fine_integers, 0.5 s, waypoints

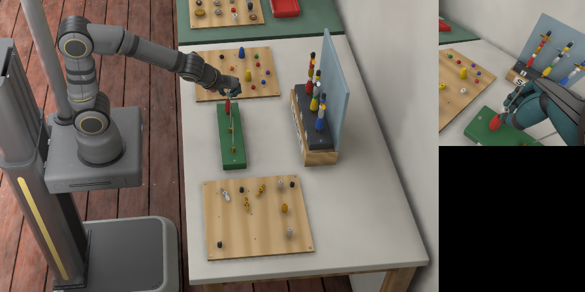R 459 84 110, -1 33 -94, 100 0 -1, 9, tips 13 26 104, 20 50 105, 5 47 105. Base. Camera 360 -1191 1286, 3 67 -74, 100 -8 -3
45947,8439,11004,-20369,-20365,-3408,939,1307,2629,10422,2008,4985,10483,535,4671,10545,0,0,0

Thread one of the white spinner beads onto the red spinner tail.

45953,8443,9125,-20328,-20335,-3519,653,1298,2860,10366,1968,4962,10517,520,4623,10551,59,-25,-7
